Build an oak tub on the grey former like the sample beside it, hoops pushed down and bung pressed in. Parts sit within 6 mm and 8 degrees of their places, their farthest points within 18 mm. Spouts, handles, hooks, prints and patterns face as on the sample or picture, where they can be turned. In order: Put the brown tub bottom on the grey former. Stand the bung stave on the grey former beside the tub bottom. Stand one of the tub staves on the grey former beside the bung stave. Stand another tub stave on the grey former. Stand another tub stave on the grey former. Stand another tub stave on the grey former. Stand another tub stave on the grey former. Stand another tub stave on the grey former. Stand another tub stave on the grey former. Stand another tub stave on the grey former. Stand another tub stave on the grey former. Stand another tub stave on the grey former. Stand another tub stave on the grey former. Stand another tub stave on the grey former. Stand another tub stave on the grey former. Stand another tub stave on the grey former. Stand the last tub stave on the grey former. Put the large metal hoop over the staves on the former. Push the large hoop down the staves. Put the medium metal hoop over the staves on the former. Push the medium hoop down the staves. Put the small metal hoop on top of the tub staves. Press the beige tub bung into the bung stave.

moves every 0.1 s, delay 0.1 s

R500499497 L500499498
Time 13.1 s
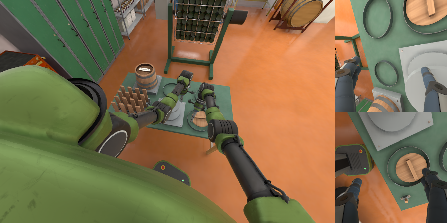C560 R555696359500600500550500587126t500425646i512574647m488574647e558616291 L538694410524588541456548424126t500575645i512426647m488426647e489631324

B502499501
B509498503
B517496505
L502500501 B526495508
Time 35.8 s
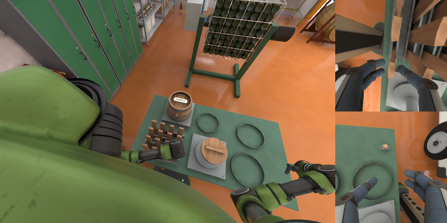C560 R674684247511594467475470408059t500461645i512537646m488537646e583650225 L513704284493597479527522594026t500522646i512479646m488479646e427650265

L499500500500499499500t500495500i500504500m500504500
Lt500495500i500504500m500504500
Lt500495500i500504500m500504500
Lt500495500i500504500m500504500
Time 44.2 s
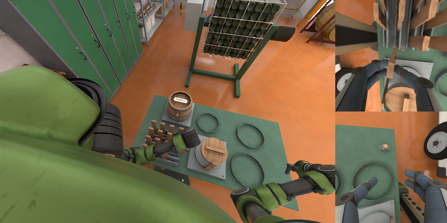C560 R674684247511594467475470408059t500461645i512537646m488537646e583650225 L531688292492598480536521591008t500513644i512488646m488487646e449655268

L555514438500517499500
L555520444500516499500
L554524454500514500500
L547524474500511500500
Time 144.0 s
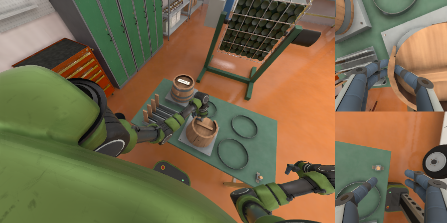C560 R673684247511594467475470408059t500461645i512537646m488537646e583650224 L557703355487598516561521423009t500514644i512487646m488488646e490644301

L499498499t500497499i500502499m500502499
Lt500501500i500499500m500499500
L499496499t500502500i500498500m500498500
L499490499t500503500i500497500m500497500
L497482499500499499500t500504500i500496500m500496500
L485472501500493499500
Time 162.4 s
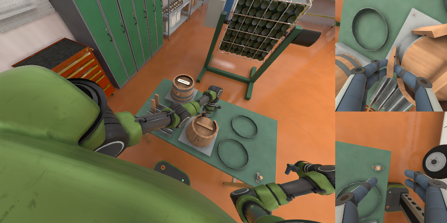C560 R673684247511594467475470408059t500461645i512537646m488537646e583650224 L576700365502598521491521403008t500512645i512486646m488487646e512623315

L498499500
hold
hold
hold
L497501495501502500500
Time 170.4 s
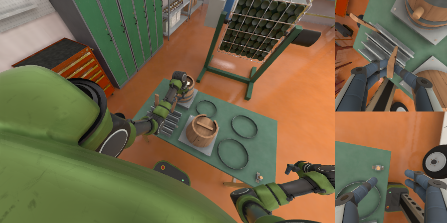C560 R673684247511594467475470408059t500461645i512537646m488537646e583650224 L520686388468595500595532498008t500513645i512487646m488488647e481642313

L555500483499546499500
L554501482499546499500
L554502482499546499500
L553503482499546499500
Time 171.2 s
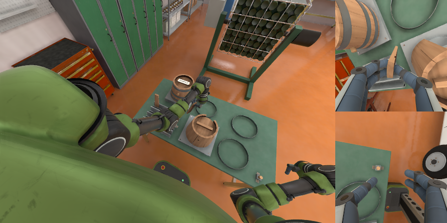C560 R673684247511594467475470408059t500461645i512537646m488537646e583650224 L557687378484595525545530416008t500513645i512487646m488488647e499633315

L551502482499546499500
L550503482499546498500
L547507479499545498500
L542512476499543498500
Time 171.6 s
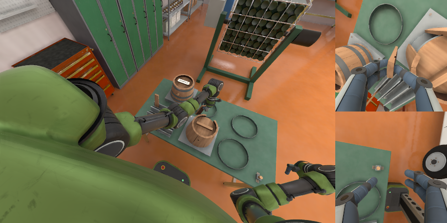C560 R673684247511594467475470408059t500461645i512537646m488537646e583650224 L575689372499596529496529404008t500513645i512487646m488488647e511624316

L529519473499534499500
L515525473499523499500
L503524479499512500500
L497519486
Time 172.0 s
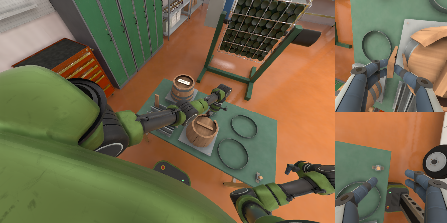C560 R673685247511594467475470408059t500461645i512537646m488537646e582650224 L587696363512596525457528414008t500513645i512487646m488488647e519616315

L496511493
hold
hold
hold
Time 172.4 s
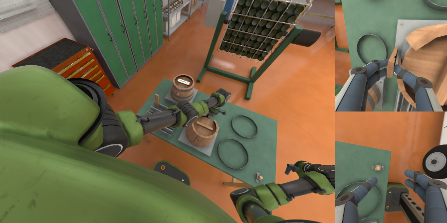C560 R673684247511594467475470408059t500461645i512537646m488537646e583650224 L587700361513596524455528415008t500513645i512487646m488488647e520616314

hold
L498498499
hold
L494499496499500500500
L491500493498501500500
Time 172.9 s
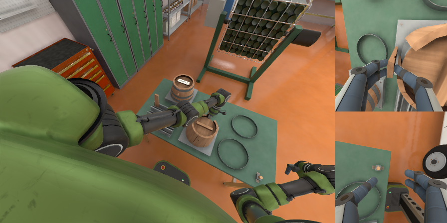C560 R673684247511594467475470408059t500461645i512537646m488537646e583650224 L587700361513596524455528415008t500513645i512487646m488488647e520616314

L489502491
L491501491498501500500
L492503493499500500500
L495503496
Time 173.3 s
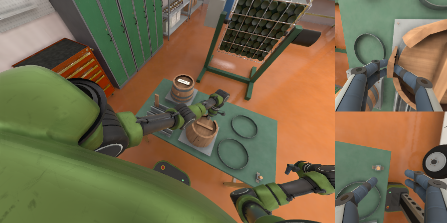C560 R673684247511594467475470408059t500461645i512537646m488537646e583650224 L584701359513597522454526415008t500513645i512487646m488488647e517621312

L496504497501500500500
L497504498
L497502498501500499500
hold
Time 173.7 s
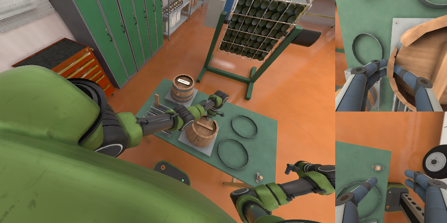C560 R673684247511594467475470408059t500461645i512537646m488537646e583650224 L584702358513597523454526415008t500513645i512487646m488488647e516622311

hold
L498499499
hold
hold
hold
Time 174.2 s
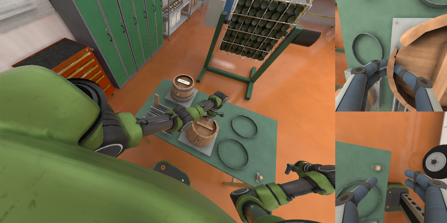C560 R673684247511594467475470408059t500461645i512537646m488537646e583650224 L583703358513596523454527415008t500513645i512487646m488488647e515623311

hold
L497499499
hold
hold
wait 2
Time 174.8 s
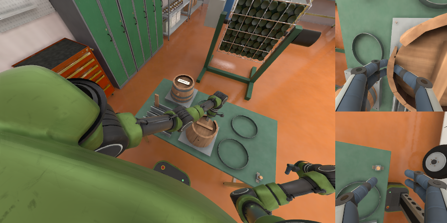C560 R673684247511594467475470408059t500461645i512537646m488537646e583650224 L583703358513596523454527415010t500514645i512487646m488487647e515623311

L498498500t500494498i500505498m500505498
Lt500501500i500501500m500501500
L498497499t500501500i500498500m500498500
L498496499t500502500i500497500m500497500
L498490498t500503500i500496500m500496500
L497482500500499500500t500506500i500495500m500495500
L492473505501492500500
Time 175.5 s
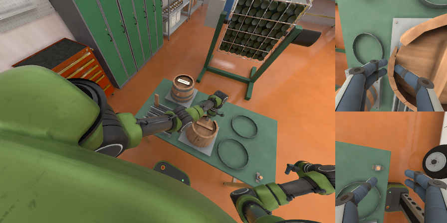C560 R673684247511594467475470408059t500461645i512537646m488537646e583650224 L583701358513596523454527415016t500516645i512483646m488484647e514624311

L485467514502482499500m500497500
L471472524503470499500
L459480532503460500500
L446491536503452501500
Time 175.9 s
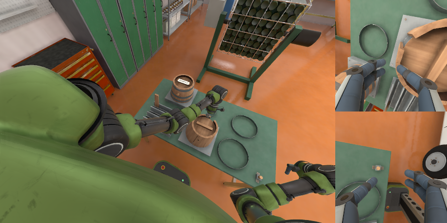C560 R673685247511594467475470408059t500461645i512537646m488537646e582650224 L577692363508596528474529408023t500521645i512480646m488480647e510628310

L439497537502448501500
L435500537502446501500
L432502537502444501500
L430502537502443502500
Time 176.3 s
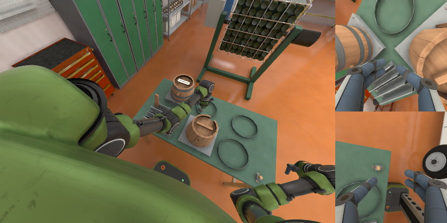C560 R673684247511594467475470408059t500461645i512537646m488537646e583650224 L558691375490595529529531410024t500521645i512480646m488480647e500634312

L428502537501442502500
L427502538501441502500
L426502538501440502500
L426502538501439502500
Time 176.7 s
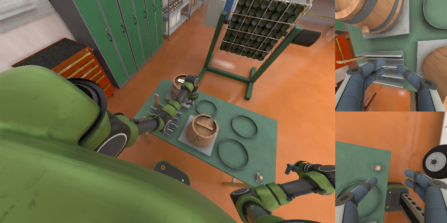C560 R673684247511594467475470408059t500461645i512537646m488537646e583650224 L534692388471594517578533447024t500521645i512480646m488480647e489638315

L425501538501439502500
L425501537501439501500
L425501537501439501500
L424502536501440501500
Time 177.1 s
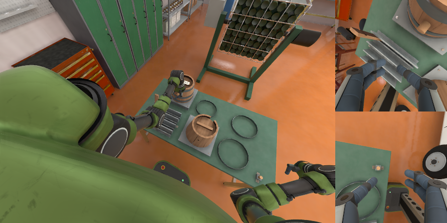C560 R673684246511594467475470408059t500461645i512537646m488537646e583650224 L510692400465594494593535510024t500521645i512480646m488480647e480637321

L424503535501440501500
L426507533502443501500
L431513529502447501500
L447521520501461501500
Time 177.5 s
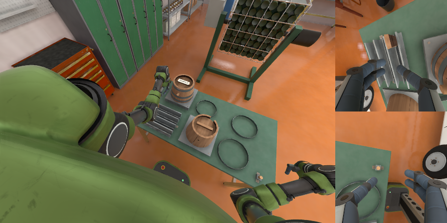C560 R673684246511594467475470408059t500461645i512537646m488537646e583650224 L486694411476593474566536566024t500521645i512480646m488480647e471634328

L466527511501475501500
L483525503
L493520499
L498511498501499500500
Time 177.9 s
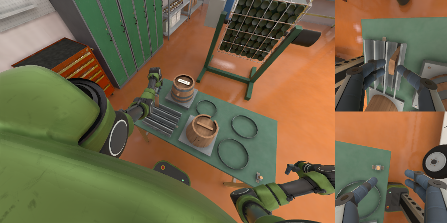C560 R674684246511594467475470408059t500461645i512537646m488537646e583650224 L475702415483593468544536582024t500521645i512480646m488480647e466631333

hold
hold
hold
hold
hold
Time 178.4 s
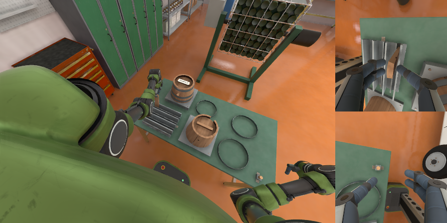C560 R673684246511594467475470408059t500461645i512537646m488537646e583650224 L474705415483594469544535583024t500521645i512480646m488480647e465631333

hold
L501499498
hold
hold
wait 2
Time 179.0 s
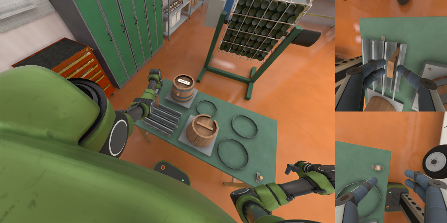C560 R673684246511594467475470408059t500461645i512537646m488537646e583650224 L475704415483594469544535583024t500521645i512480646m488480647e465631333

Lt500495500i500505500m500506500
L499500499
Lt500495500i500505500m500506500
L500500499t500495500i500505500m500506500
Lt500495500i500505500
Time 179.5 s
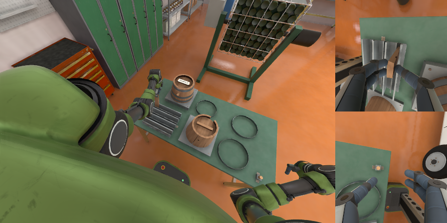C560 R673684246511594467475470408059t500461645i512537646m488537646e583650224 L475705415483594469544535583012t500515646i512486647m488486647e465631333

L500499499t500499500i500501500m500502499
L500498499t500495497i500503498m500505497
L500497499499500500500t500490495i500507497m500509496
L502490499t500487494i500509496m500510496
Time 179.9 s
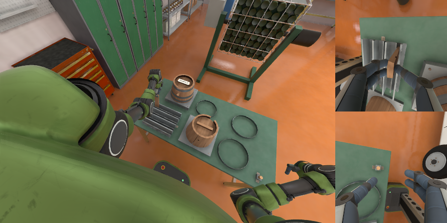C560 R673684246511594467475470408059t500461645i512537646m488537646e583650224 L475705415483594469544535583010t500514645i512487646m488488647e466631333

L505482498
L513469496
L522460493500502500500
L539457487500509500500t500489496m500510496
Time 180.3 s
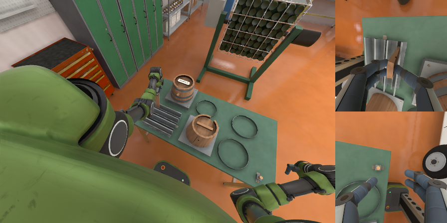C560 R674684246511594467475470408059t500461645i512537646m488537646e583650224 L478698414484593468544536583009t500513645i512487646m488488646e466631332

L553460480499518500500
L561471476499529500500
L562482475499537500500
L559492475498542500500
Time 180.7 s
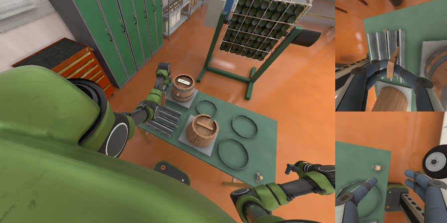C560 R673684246511594467475470408059t500461645i512537646m488537646e583650224 L494686409477593473561536571009t500513645i512487646m488488646e472633329

L556497476498544500500
L554499476498545500500
L553500476499545500500
L552501475499545499500
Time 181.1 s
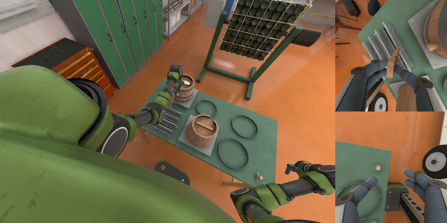C560 R673684246511594467475470408059t500461645i512537646m488537646e583650224 L515686400464593488589538526009t500513645i512487646m488488646e483634324

L552501475498545499500
L551501474498545499500
L550500475498544500500
L549500475499544500500
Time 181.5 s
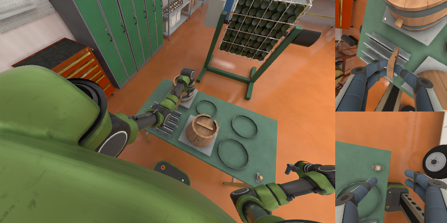C560 R673684246511594467475470408059t500461645i512537646m488537646e583650224 L532686393463593506590537478009t500513645i512487646m488488646e490634321

L548500475499544499500
L547501474499545499500
L547502474498545499500
L546502474498545499500
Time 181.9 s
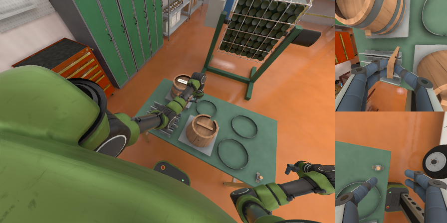C560 R673684246511594467475470408059t500461645i512537646m488537646e583650224 L546686386469593521572537441009t500513645i512487646m488488646e495633318

L546502475499544499500
L545503475499544499500
L545502475499545499500
L545502475499545499500
